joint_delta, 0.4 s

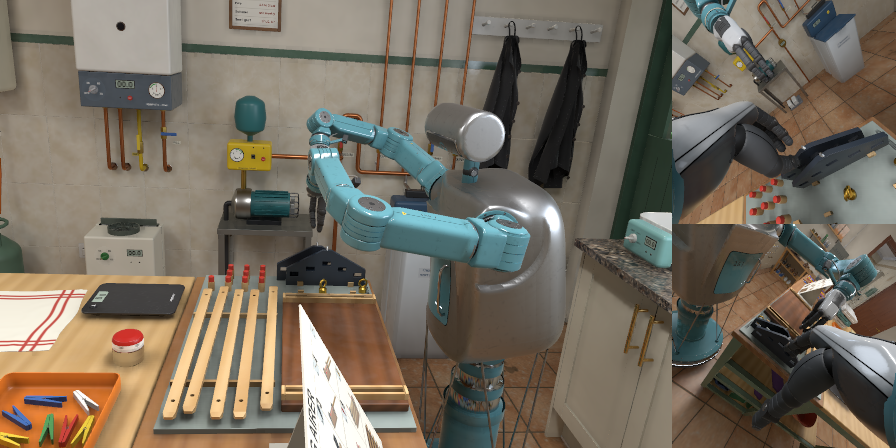R joints 143 69 -116 92 139 -89 -66, 442 -339 1083, 0 0 -100, -2 100 0, 96, tips 15 -12 123, 21 106 124, 4 106 125. L joints 109 9 -78 87 99 -67 -3, 464 -103 1047, -1 1 -100, -14 99 1, 17, tips 15 -31 124, 21 -63 125, 4 -63 125. Torso joints 231. Base. Camera 542 1322 1516, -8 -95 -31, -100 7 6

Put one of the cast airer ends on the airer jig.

R501501500501500500500500t500500500i500500500m500500500 L474445493430515508410500t500501500i500500500m500501500
